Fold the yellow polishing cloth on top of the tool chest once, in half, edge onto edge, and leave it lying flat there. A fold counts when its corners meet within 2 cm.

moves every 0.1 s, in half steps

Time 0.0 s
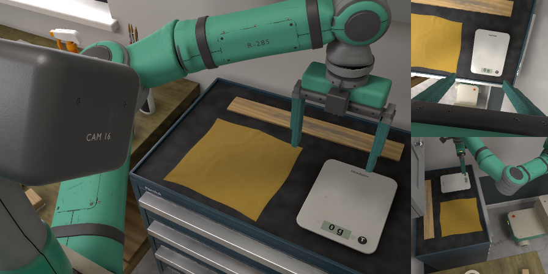C543 R546642379500600500585500448128e452595383

hold
R491502503
R476504503
R456510508
R442520511500500500479
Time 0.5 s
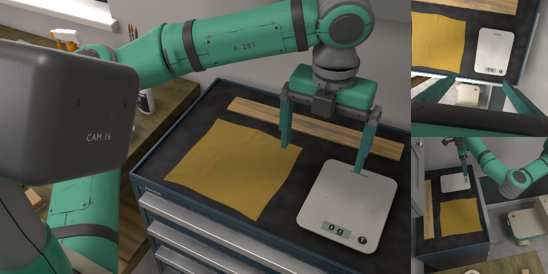C543 R541643380500600500585500448128e447596383

R433536513e428516499
R429550512500502500476e417496487
R429560512e418502489
R433566513499500501476e430526492
R441574513499500501500e439544496
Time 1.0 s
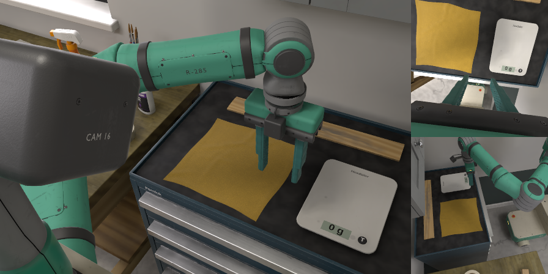C543 R523656383500600500585500447059e427600382

R449578509500502500477e445550497
R454584507e452550495
R463586507500500500494e461552496
R472582505e470548497
R481572504e479542498
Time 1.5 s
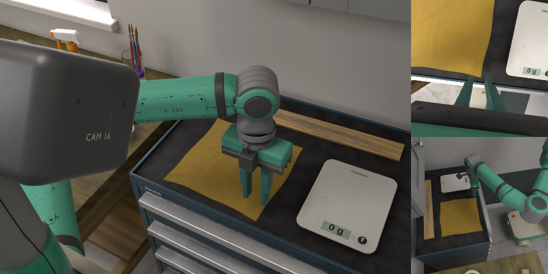C543 R511680385500600500584500446030e415613380

R489560502500502500500
R494546503
R497532500
R499520499
R500510500
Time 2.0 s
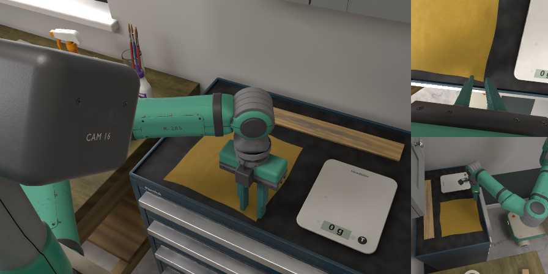C543 R510690385500600500584500446030e413620380

hold
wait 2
R500502500
R501506501
R503510500
R503512500500498500500
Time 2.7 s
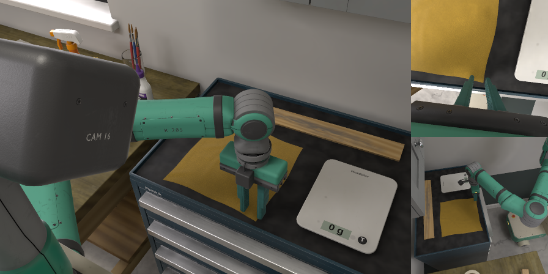C543 R510691385500600500584500446030e413621380

R501512501
R501512501
R500512500
R500512500
R500510500
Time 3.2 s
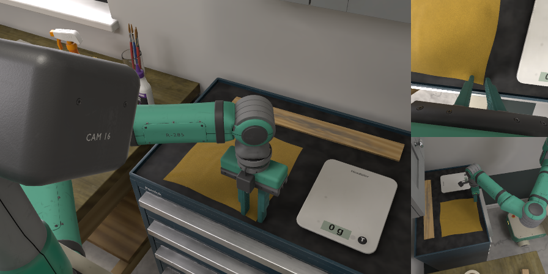C543 R510695386500600500584500446030e414624381

R500510500
R500500500
hold
hold
hold
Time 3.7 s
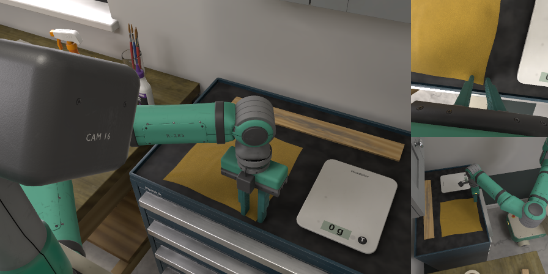C543 R510695386500600500584500446030e414624381

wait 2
R500502500
R500504500500500500496
R499504501
R496504504500500500496
R493504504
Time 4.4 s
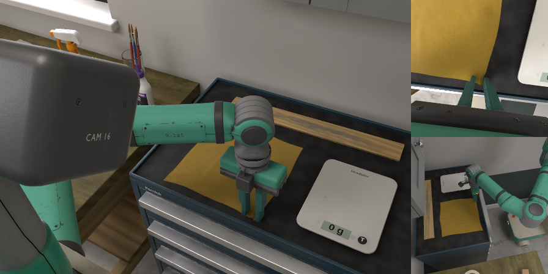C543 R510695386500600500584500446023e413624380

R493504504500500500496
R493504504
R493504504500500500496
R491504505
R494504505500500500496
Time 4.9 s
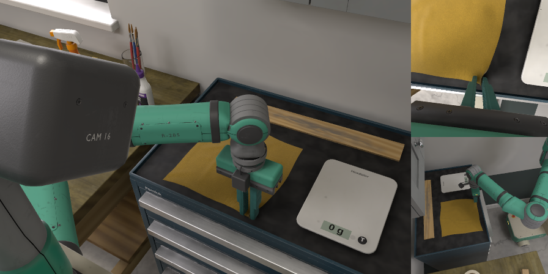C543 R508695387500600500585500447011e412624380

R496504504
R499504501500500500497
hold
R500504500500500500497
R499502501
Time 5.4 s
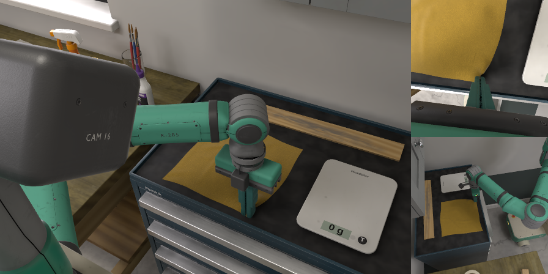C543 R508695387500600500585500447002e411624380

R494496505
R488486511499500499500
R481472518497500497500
R474460527496500496506
R461448534496500493500e456482479
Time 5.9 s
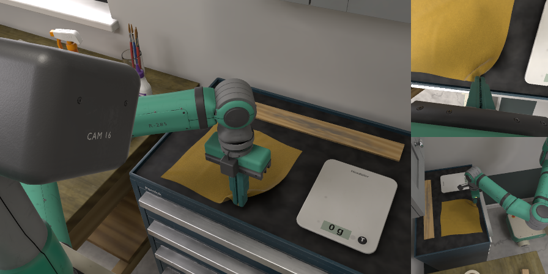C543 R502688392503600498585497447003e407622378

R455444539495500491500e453482476
R456446546493502490500e457486477
R457450548493502490500
R453454549495500491500
R449458550496500493500
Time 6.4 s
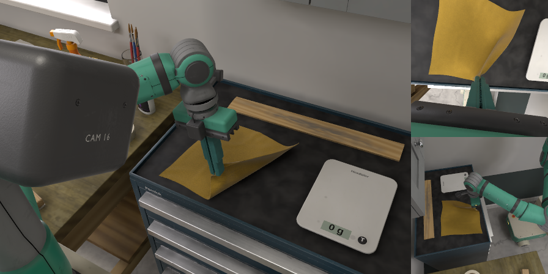C543 R490675404511599493583487446003e396619372

R450468549496500493500
R455478542495498494500e478498485
R465486533496500496500e485496490
R477492522
R491496511
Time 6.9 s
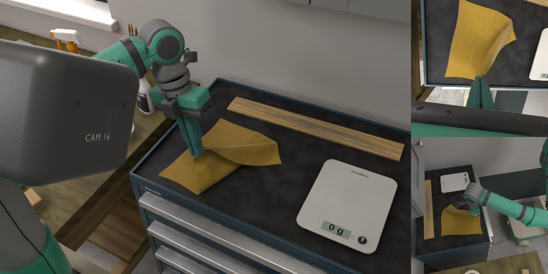C543 R481670413516598490583481447003e391619368

hold
R501500499
hold
hold
R488500505497500497500
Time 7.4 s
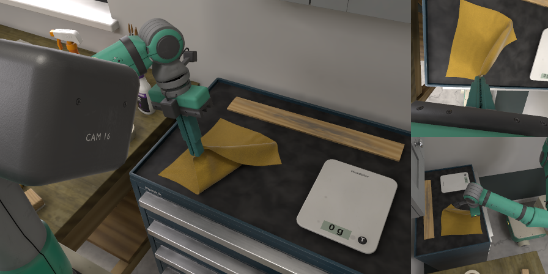C543 R481670413516598490583481447003e391619368

R476504512496502496500
R463516516496504493500
R454532515496506493500
R446542515496506493500e471534478
R443548515493508493500e472536479
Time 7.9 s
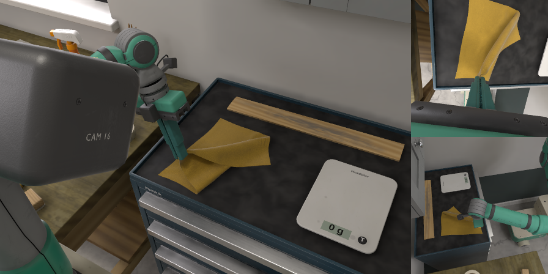C543 R471676417521597485579474445003e385626364

R440550518493508493500e477540481
R443552518495508491500e479542481
R459548511496508493500e485536484
R472542505496506496500e490528490
R486532499497504497500
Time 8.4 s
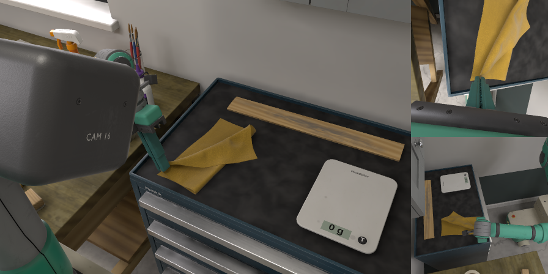C543 R458689420527594478573466441003e381636360

R492522500499500499514
R496512498500500500500
hold
hold
R500498500
R500490503
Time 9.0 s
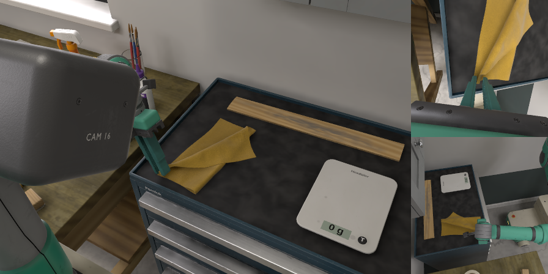C543 R457692420527594478572465440017e380638359

R498478504
R504466507501504501500
R514458509504510502500
R534456507507520502500e525464524
R548458505508528503504
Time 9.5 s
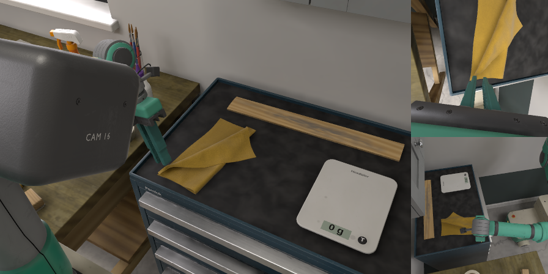C543 R459684422525594479570467436017e383632363

R561468504510532505500
R565476502511532503504
R568484500511534503500
R569490501513534505504e551478532
R572496501513532505500e554480532
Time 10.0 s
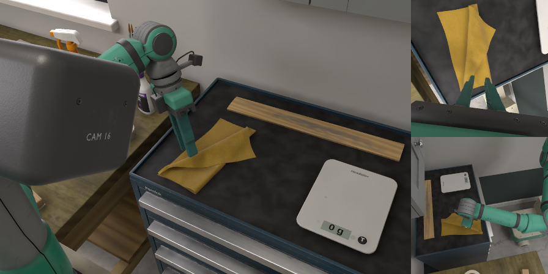C543 R475677422516597482548476416028e396626372

R571498500511532503500e555484530
R569500501510532505500
R569504501511532503500
R572508501511532503500
R569512501511534503500
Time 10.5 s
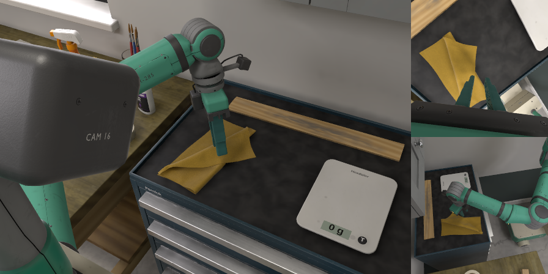C543 R496677423506599489519488402028e411624379

R569516501511534503500e557494520
R565520502511532503500e555494518
R558522504511528503500
R545524502508524503500
R531524501507518502500
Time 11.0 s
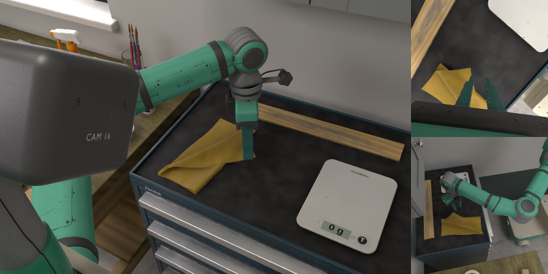C543 R511682423501600497493497400028e425623384

R521524502504512502500
R511520500503506500500
R506514500
R500506500
R500502500
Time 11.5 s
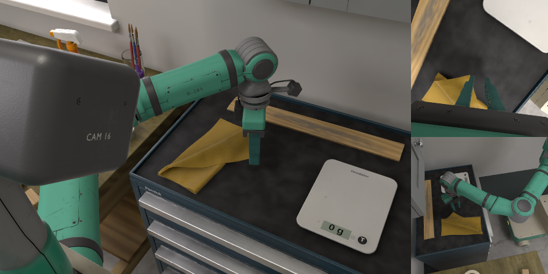C543 R515687423500600499485499401028e427626385

hold
hold
R498500507500492500500
R497502514500484500500
R496504520500476500500
R498506524500472500500e506496500
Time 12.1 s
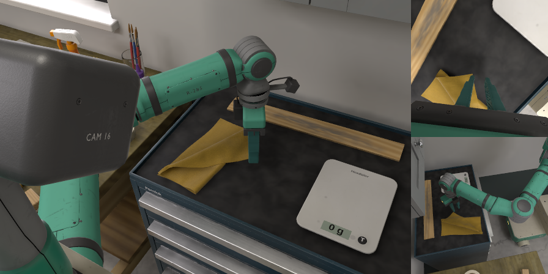C543 R514688426500600499496499400028e427626385

R495508527500470500500
R496508525500470500500
R496516523500472500500
R498520518503476500500
R497524511503486500500
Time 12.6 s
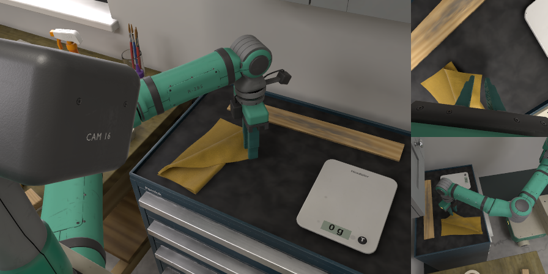C543 R513691432500600500522500402028e429628385

R500522506
R500518503
R501510501500500500496
R498504504
R498504507500500500496
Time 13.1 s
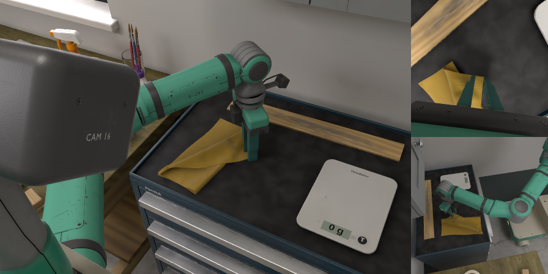C543 R513695433500600500524500403024e429630385

R497504508
R497504508500500500496
R497504508
R498504507499500501496
R500504508
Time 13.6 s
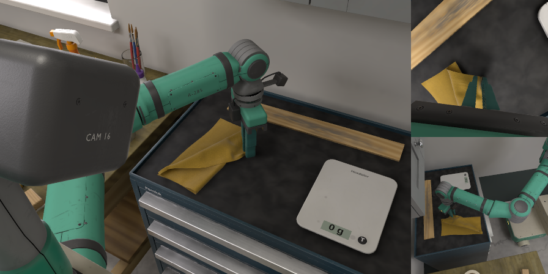C543 R512695435500600500524500403013e430630385

R500504508500500500497
R497504506
R499504501500502500497
hold
R500504500500500500497
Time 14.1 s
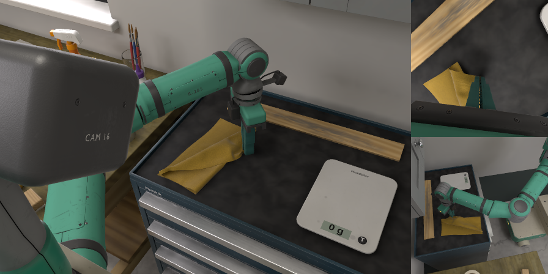C543 R512695436500600500524500403003e430630385

R500504500
R500502500
R497492503500498500500e499488501
R494480505501496499500
R490460510504488496506
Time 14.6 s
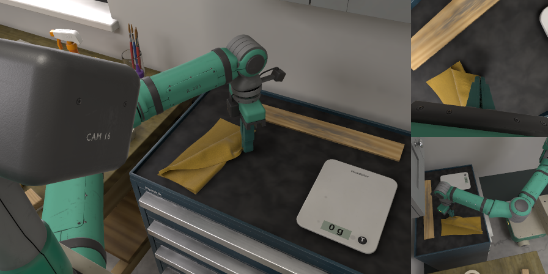C543 R512693437501600501525501403002e429628385

R485446514506480495500
R475430520509472492500
R471424524510468490500e462462489
R469430526509470492500e466462490
R474444525507476493500e475472491
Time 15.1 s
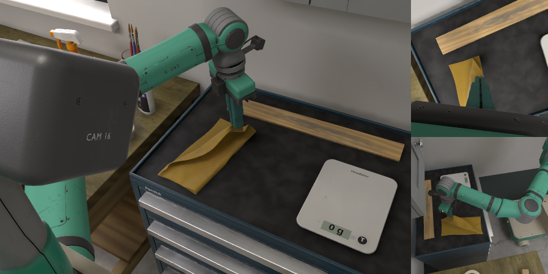C543 R506676442506599509548505412003e421620383

R477462522506482495500e480484494
R482478516504488496500
R491490508
hold
hold
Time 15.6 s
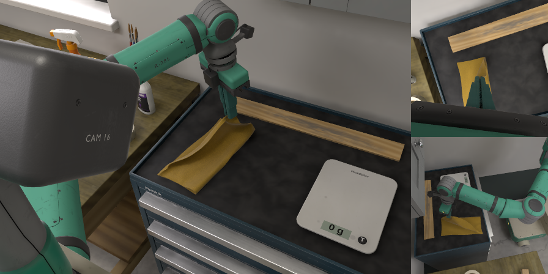C543 R502670445508599513556506417003e418618382

R499500501
hold
R496502504500498500500
R492510512501494499500
R489520524503490497500
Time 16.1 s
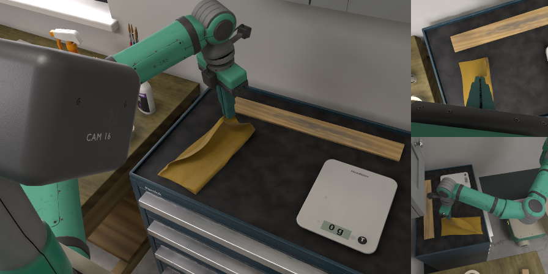C543 R501671447508599514558506419003e418618382

R486530538503486497500
R483538549503482494500
R481546556502480496500
R475548559497478497500e521518508
R480550554490478501500
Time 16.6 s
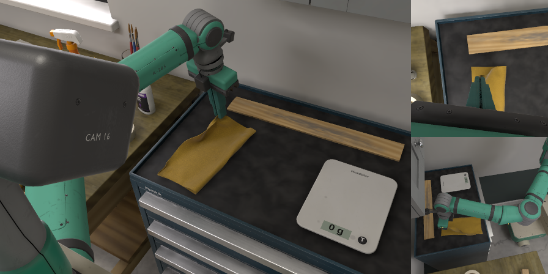C543 R496681459509598515570504429003e420624383

R487548548487480507500
R499540531484486509500
R504526516484492512500
R507518507487496509500
R506512503493498507514
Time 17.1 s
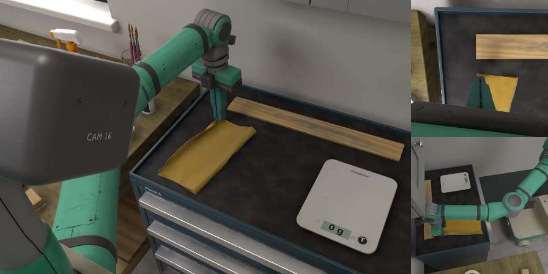C543 R495691467501600501578500437003e439626387

R500506503497500503500
hold
hold
R499498499
R500498497
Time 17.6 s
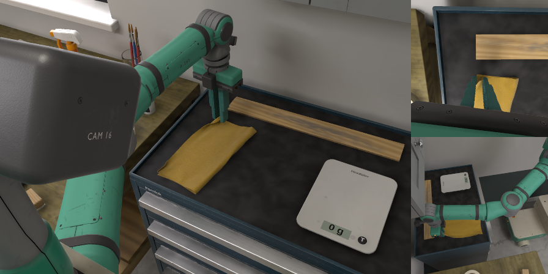C543 R495691467500600500578500437017e441626387

hold
hold
hold
hold
hold
hold
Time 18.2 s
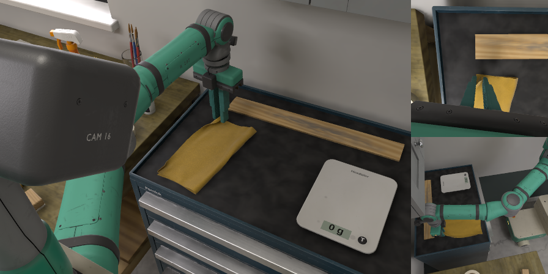C543 R495691467500600500578500437017e441626387

hold
hold
R499500501
hold
hold
hold
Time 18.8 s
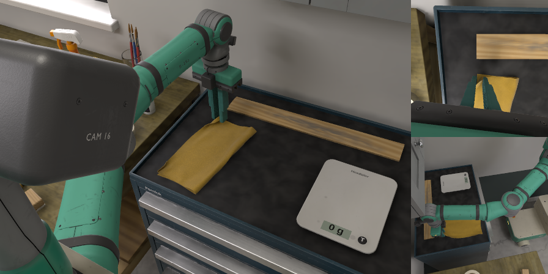C543 R494691467500600500578500437017e441626387

R500500500
hold
hold
R503500500
hold
hold
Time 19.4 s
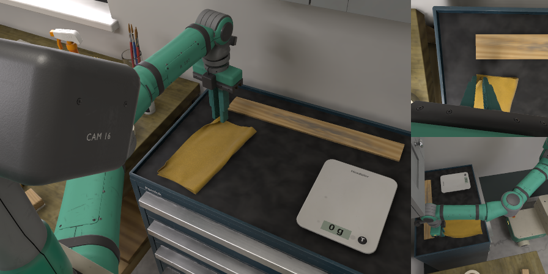C543 R495692467500600500578500437017e441626387

hold
R497500500
hold
hold
hold
hold
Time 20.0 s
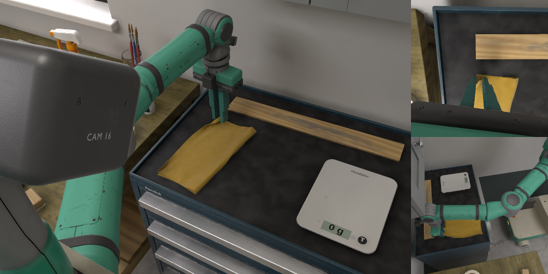C543 R495692467500600500578500437017e441626387

R500498500
hold
R499500501
hold
R499500501
hold
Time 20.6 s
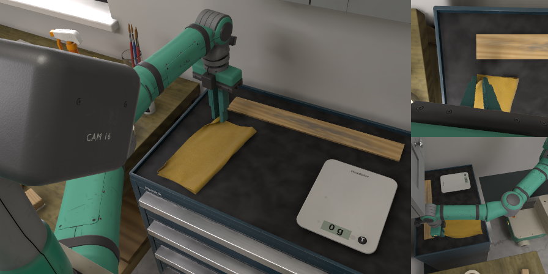C543 R495692467500600500578500437017e441626387

hold
R503500497
hold
hold
hold
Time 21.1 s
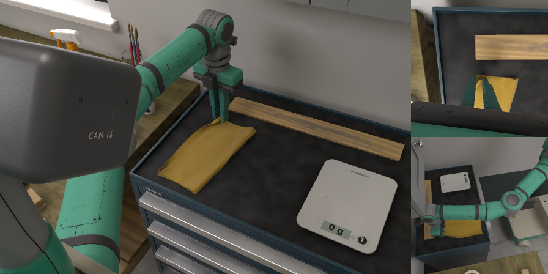C543 R495692467500600500578500437017e441626387

hold
R500500500
R501500501
R503500500
hold
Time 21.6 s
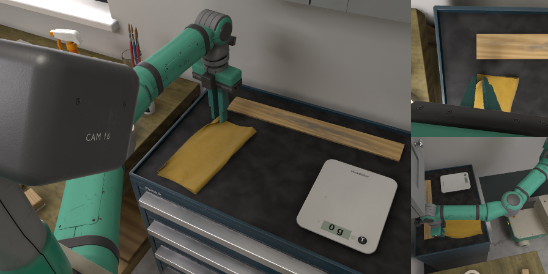C543 R495692467500600500578500437017e441626387

hold
hold
hold
hold
R496500501
R491504505
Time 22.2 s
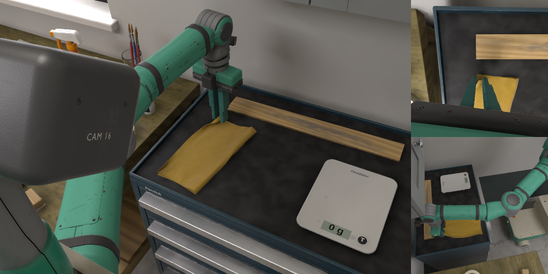C543 R495692467500600500578500437017e441626387

R485510511
R483510514
R483508514
R480506516
R481506515
